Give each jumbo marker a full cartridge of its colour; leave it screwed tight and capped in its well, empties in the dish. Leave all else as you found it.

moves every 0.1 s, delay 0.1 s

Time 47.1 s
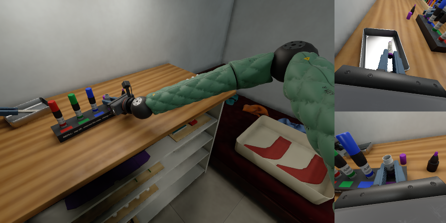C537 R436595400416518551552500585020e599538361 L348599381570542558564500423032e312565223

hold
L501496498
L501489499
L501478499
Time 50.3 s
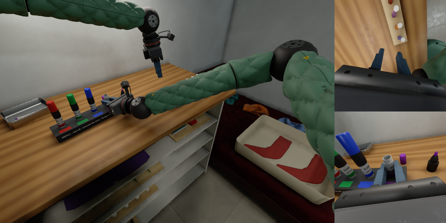C537 R435595399416518551552500585020e597537361 L503573418513599502521500402032e399491338

L554506513499505510500e573508528
L548511511499505509500e567513524
L531514507500503506500
L515515502
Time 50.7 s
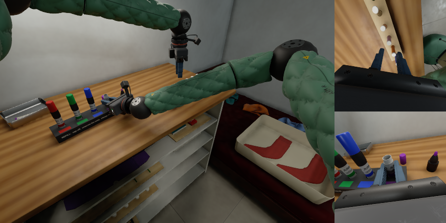C537 R435595399416517551552500585020e597537360 L521576422502600500515499401032e420492345

L502508500
L499502499500500500500
hold
hold
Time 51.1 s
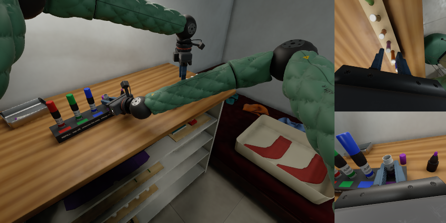C537 R435595398416517551552500585020e597537360 L523580423500600500515500401032e426494347

hold
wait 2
L499498499
hold
hold
